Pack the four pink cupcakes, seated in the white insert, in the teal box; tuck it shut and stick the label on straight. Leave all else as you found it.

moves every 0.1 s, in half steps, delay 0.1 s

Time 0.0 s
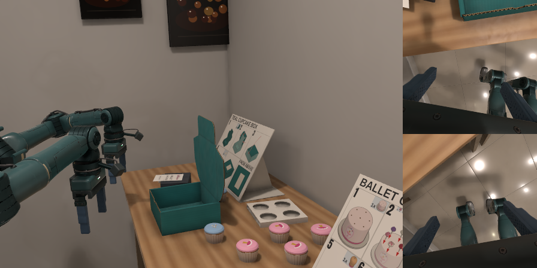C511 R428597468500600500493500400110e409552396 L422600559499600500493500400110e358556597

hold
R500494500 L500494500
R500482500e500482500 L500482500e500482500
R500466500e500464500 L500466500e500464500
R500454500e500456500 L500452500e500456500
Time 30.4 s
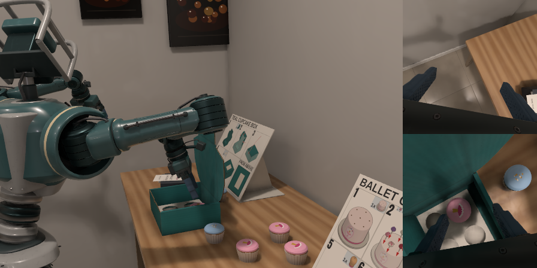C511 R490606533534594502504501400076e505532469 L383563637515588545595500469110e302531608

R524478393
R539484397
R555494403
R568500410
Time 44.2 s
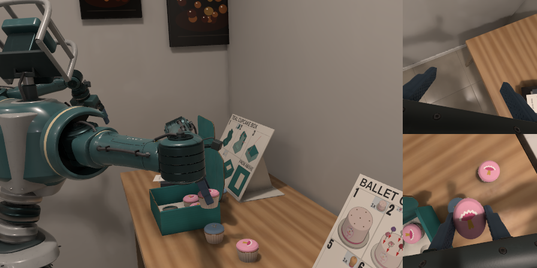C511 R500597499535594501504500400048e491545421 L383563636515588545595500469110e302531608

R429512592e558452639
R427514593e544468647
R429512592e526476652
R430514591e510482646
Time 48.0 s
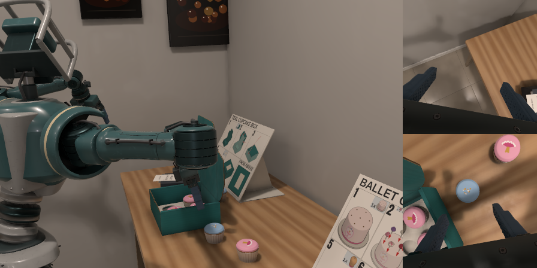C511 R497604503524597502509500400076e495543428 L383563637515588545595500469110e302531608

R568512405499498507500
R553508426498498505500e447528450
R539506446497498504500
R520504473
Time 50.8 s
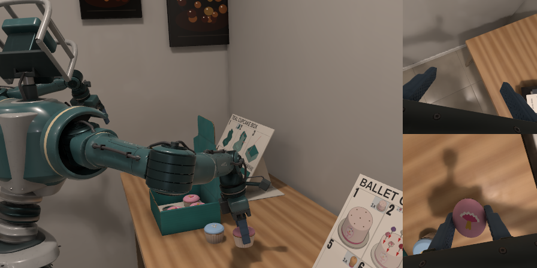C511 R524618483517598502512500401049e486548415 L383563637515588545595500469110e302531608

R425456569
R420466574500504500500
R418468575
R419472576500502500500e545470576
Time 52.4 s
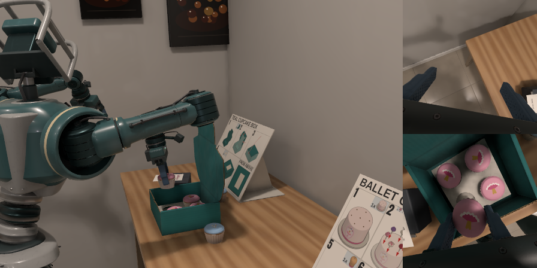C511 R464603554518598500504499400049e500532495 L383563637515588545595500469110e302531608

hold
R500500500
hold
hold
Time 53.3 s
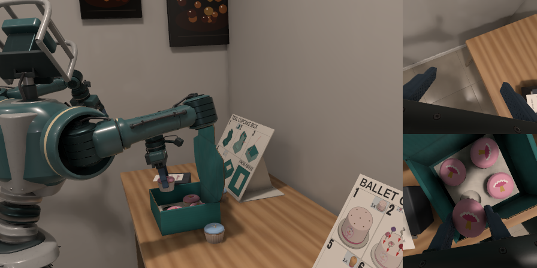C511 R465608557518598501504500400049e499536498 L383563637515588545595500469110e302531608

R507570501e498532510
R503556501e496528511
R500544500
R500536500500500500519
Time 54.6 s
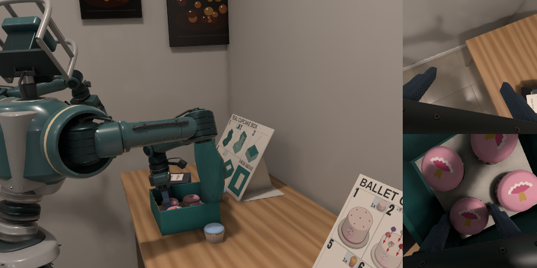C511 R466625557517598501504500400068e498545501 L383563637515588545595500469110e302531608

R496398482500494500500e507440472
R506396462502472495500e515432444
R519406438504450489500
R526410425506442488500
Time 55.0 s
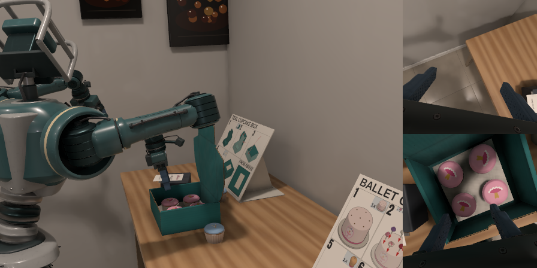C511 R466603551520598505518501402068e500533494 L383563637515588545595500469110e302531608

R527414423504442489500
R526416425503444488500
R525420428503446488500
R521434441502454490500
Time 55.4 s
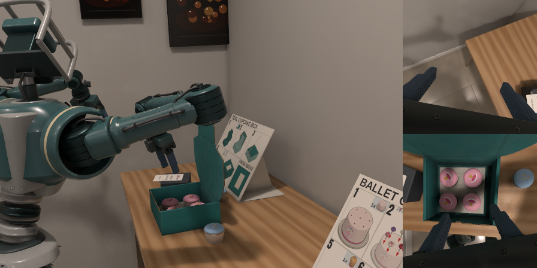C511 R472584535524595519558502419068e504526468 L383563637515588545595500469110e302531608

R513454458502468495500
R508478479501484497500
R502494495
hold
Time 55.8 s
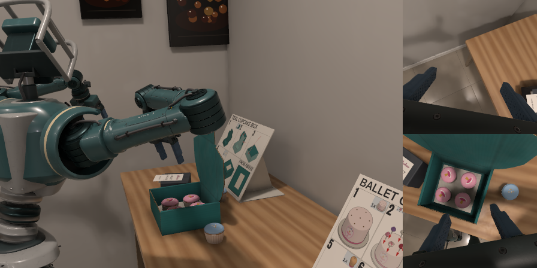C511 R474576527523594526573501432068e502527449 L383563636515588545595500469110e302531608

hold
B499500499
B498503492
B496508480
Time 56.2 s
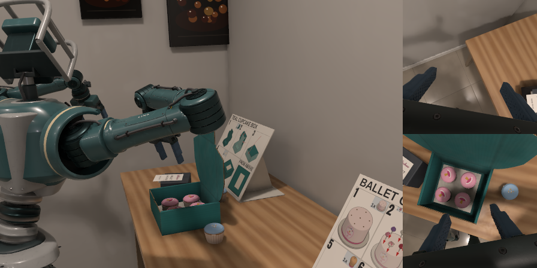C511 R474576527523594525573500431068e502527449 L383563636515588545595500468110e302531608

B494513466
B492517453
B490521442
B488525434
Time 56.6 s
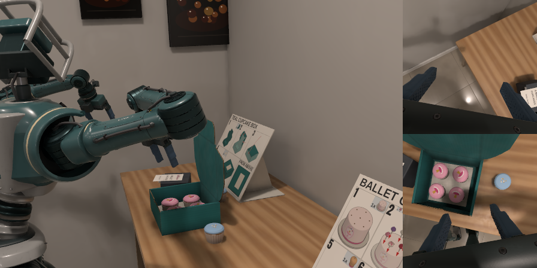C511 R471576517526594522564500423068e491527439 L393563637520588543590500457110e308531617

B487527430
B487527428
B488527429
B489525434
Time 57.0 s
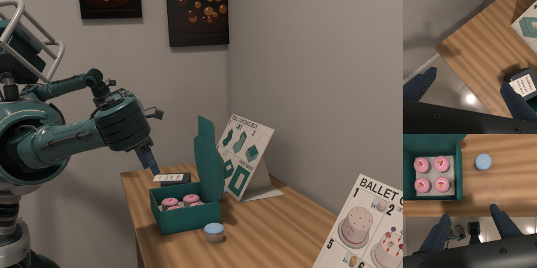C511 R460576501530594516546500411068e464527421 L411563635529588537579500439110e323531633

B490522441
B491518450
B493514462
B496509476
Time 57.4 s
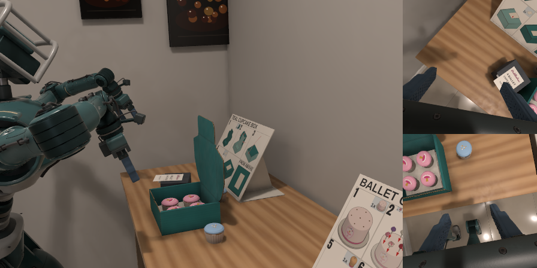C511 R450576491533594511530500405068e438527410 L425563631535588532567500426110e339531645

B498504489
hold
hold
hold
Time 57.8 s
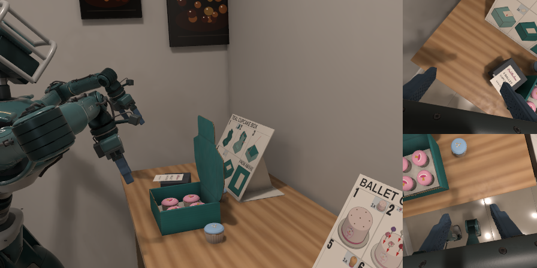C511 R448576489533594510527500404068e432527408 L427563630536588531565500424110e343531647

hold
R521498508498486501462 L514500493501512502460
R545494516496470502500 L532502483503526505460
R575492526493454503500 L552504470503542510460
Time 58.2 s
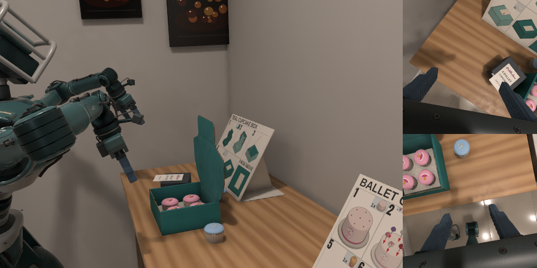C511 R452575490532594511534500406060e432527409 L429563629537588529560501420101e343531647

R596490534491438504500 L568504461503558512460
R607488538491430504500 L582506454504570513460
R609486539491428504500e539496554 L591506450505578515460e581462479
R608486541489422505500e544492570 L596504445505582515460
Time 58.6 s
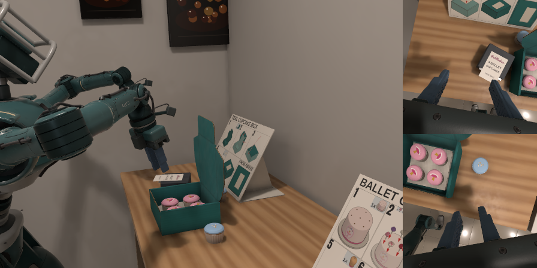C511 R472573497521596518573496432030e438528415 L445564620537592514517507402065e355525646

R607486544489420505500e548496586 L594504446505582515500
R600488547491426504500e547502599 L592506447505582515500
R593488551493434503500e542500611 L590506448505580515500
R577488550493446503500 L578504454504570513500
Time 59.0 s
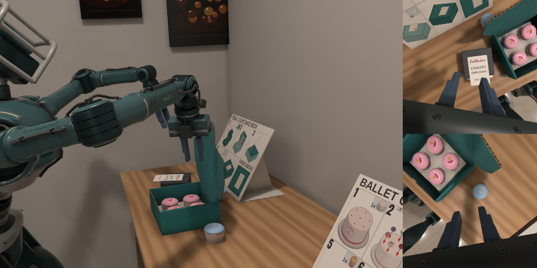C511 R495570507506598519599497483030e448527433 L466566608528596496455509411030e377519638

R561490548494454501500 L564504463503560512500
R552490548494458501500 L560502467504556509500
R545492543494464501500 L560504469504556509500
R535494536496470500500 L562504468505556511500
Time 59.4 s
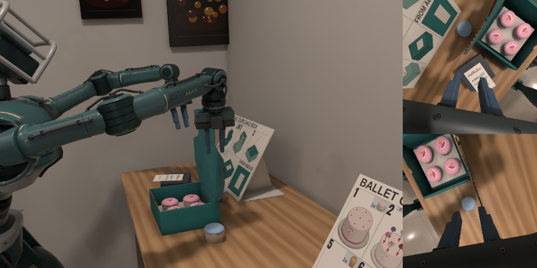C511 R509568518498599515598499518030e454528459 L480566599515598488419505441030e397521625

R521496521498480501500 L551504471504548509500
L534502479503534505500
R501498502499500498500 L520500491501518502500
hold
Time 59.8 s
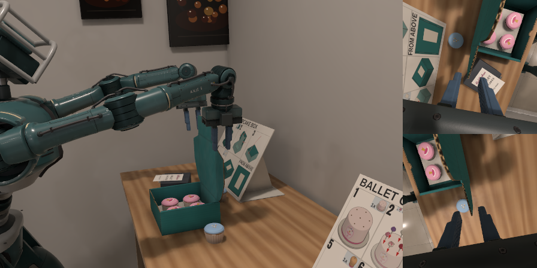C511 R513567522495599513595501530030e452528476 L490567593504599486405500469030e413525606

L501500502502500499500
hold
R500502500500500500497 L500500500500500500497
R498516501 L499516498500500500497
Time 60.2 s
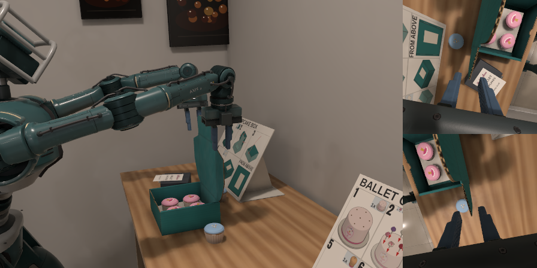C511 R513567522496599513596500530029e452528476 L490567593504599487404500471030e414525604

R497532504500500500497 L498536492500500500497
R498542505 L497548490500500500497e495512518
R499542507500502500497 L499546489500502500497
R499528503 L498530492500502500497
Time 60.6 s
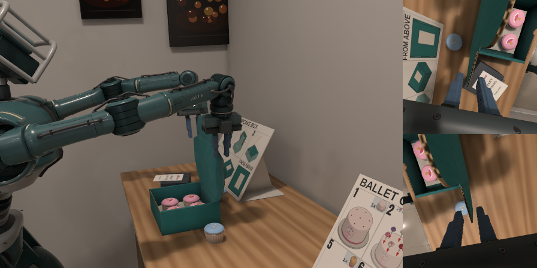C511 R512574523496599513596500529021e453531473 L490575592504599487404500471022e413527607

R501510502500500500497 L498512496500500500497
R500500500 L498500501500500500497
R498500501500500500497 L500498500500500500497
L500498500500500500497
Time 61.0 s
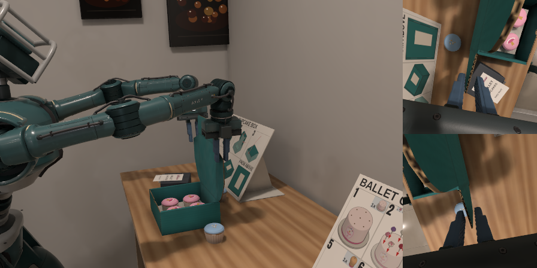C511 R512577523496599513596500529015e454533473 L490578591504599487404500471016e413528608

R500500500500500500497 L500500500500500500497
L500500500500500500497
R500500500500500500497 L500500500500500500497
L500500500500500500497
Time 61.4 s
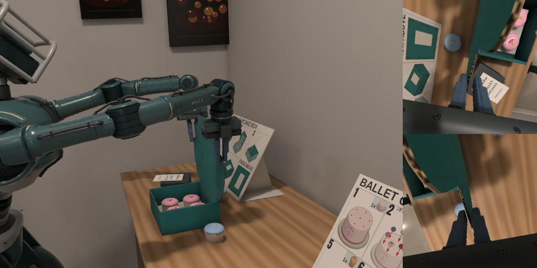C511 R512577523496599513596500529008e454533472 L490578591504599487404500471010e413528608

R500500500500500500497 L500500500
L500500500500500500497
hold
hold
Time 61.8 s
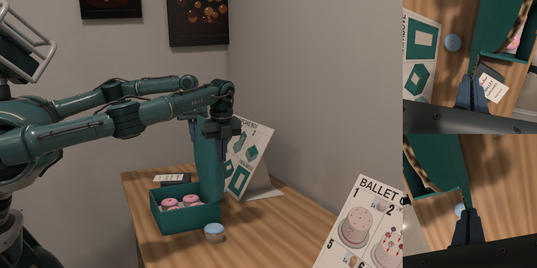C511 R512577523496599513596500529002e454533472 L490578591504599487404500471003e413528608

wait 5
R496500500500512500500 L496500495500490500500
R488500499502526499500 L490500494499474498500
R479500499501544497500e504490447 L481500489499456498500
R473500500501562497500e498484441 L476500483499440498500
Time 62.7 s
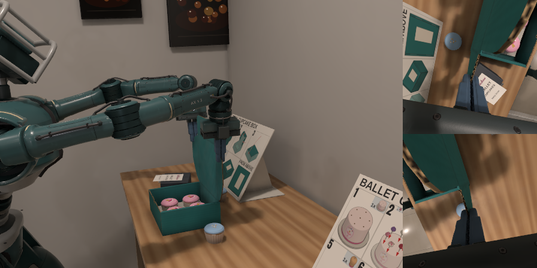C511 R511577523498599514598499520002e454533468 L489578591505599487407500462002e412528610

R466502503503572496500e497482442 L474502477498428496500e466472532
R461502507505576496500e494482450 L473502471499424494500
R461504512506578495500 L474504468497422493500
R463504515508578494500 L476504465496422491500
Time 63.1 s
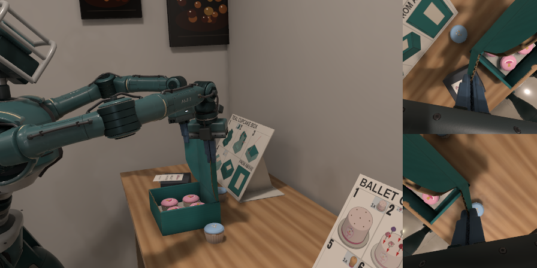C511 R504577523508599514595497469002e454529456 L483578587514599493438503422002e405522617

R463504520508578494500 L480506463496422491500
R464506522510576493500e495480498 L482506462495422489500e493470490
R467508523514576491500e495478503 L484508461493424486500e497466484
R467510523515572489500 L485510463492428484500e498470481
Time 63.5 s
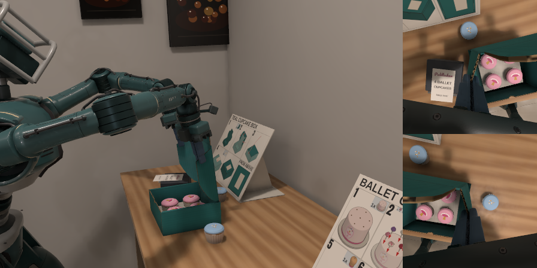C511 R496578526521597511560496420002e453525452 L478579580524597503493504400002e402516618

R460520513517554476500 L474520468497446470500
R450534502519530462500 L458534473504470458500
R446546493520512453500 L448546479510486451500
R447554487518502449500 L448556483513496449500
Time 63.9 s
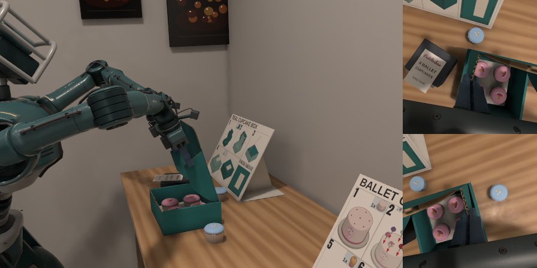C511 R487582528543590511523501403002e451522449 L472583573543589515533500406002e399509615

R452562488515498448500 L454564487513500449500
R458566491515498448500 L459568489513500449500e551578496
R469556495514498456500 L470558488511500457500e553604504
R477544498510498466500 L478544491509502467500e539598499
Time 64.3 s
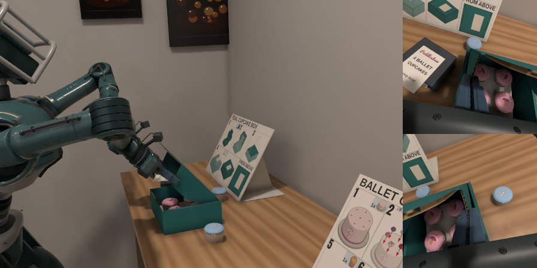C511 R476595525575563521523505403003e453529447 L461596570574563524534497406002e404516614

R488522497499494480500 L487522495508506485500e513560509
R498500496487490495500 L496500502510510502500e490522525
R507488497481488502500 L502490508511512513500e476502534
R509486496479486503500 L503488507511514515500e473500533
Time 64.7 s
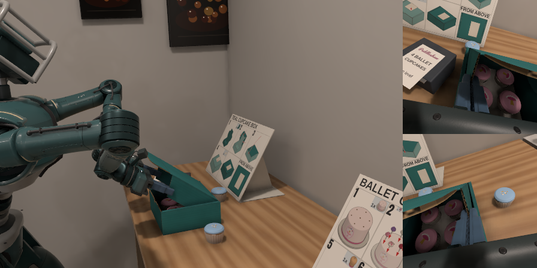C511 R473600524582551525528502404002e454535451 L458601569583550525530499405002e408529616

R507492497486490502500 L503492505509510509500e482500522
R506496499494498501518 L502496504504504505517
hold
hold
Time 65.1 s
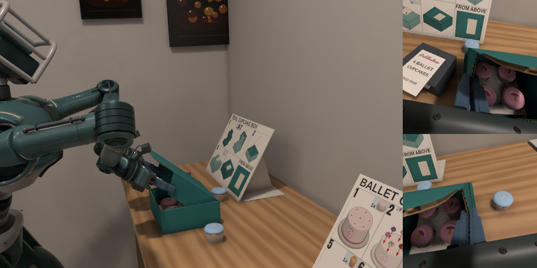C511 R474599523580555526534495406008e453531448 L458600570580555523524506403008e405529620

hold
hold
hold
R500498500 L500500500
R485490496502502499500 L488492497499498498500
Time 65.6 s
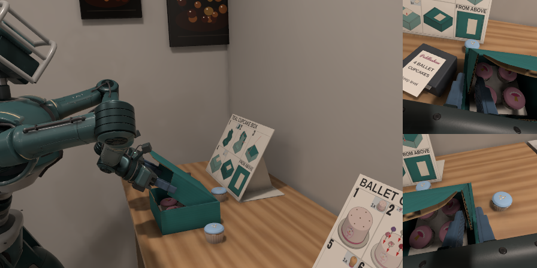C511 R474599523580555525534494406021e453530448 L458599570580555523523507403020e404529620

R471480490503502501500 L473482491497498499500
R486480471497496512500e485470454 L472484511495498503500
R517488448489488528520 L482492542495498509540
R537494434485478538500e449476369 L498504570494498516540e425502569
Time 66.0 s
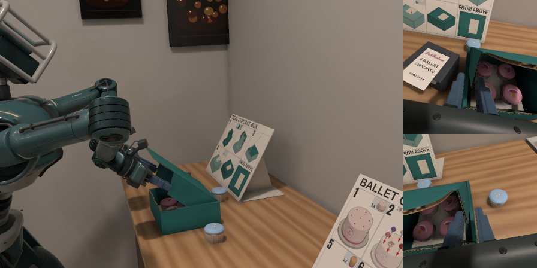C511 R472595518575560526536495407021e452527444 L453597572579556523525504403020e402528622

R544494435486468540500e439492372 L512512585494504520540e405518579
R535486461503454510500e439532383 L525514566500526524532e409518566
R518476496522440472500e440564393 L532510529508552527500e433512541
R504476509528438456500 L534508501512566525500e462494518
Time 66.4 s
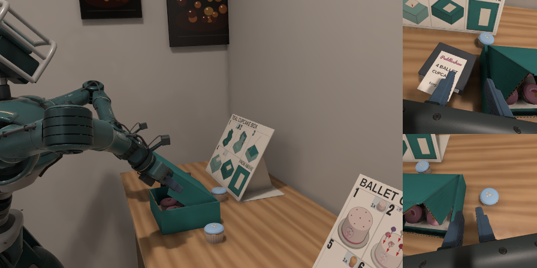C511 R480592508557570543562498422026e439527417 L457599587571569512511507401055e384530637

R498476514529440455500 L537508493513570523500
R492478515528444460500 L537508493512562521500
R490482511522454467500 L532504493509552518500
R492484511520462473500 L526504494508544516500
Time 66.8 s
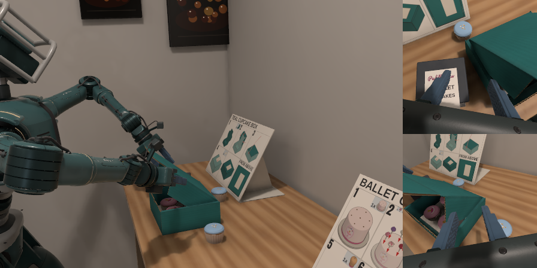C511 R479587511548540578587487453041e428540402 L465601585558581487462513408064e381525638

R492486511519464475500 L525504497509540514500e523508489
R491486509518462473500 L525506497510542515500e525538497
R490482507521458470500 L524508495509548518500e530554497
R489482505523458469500 L524508495508550516500e537552489
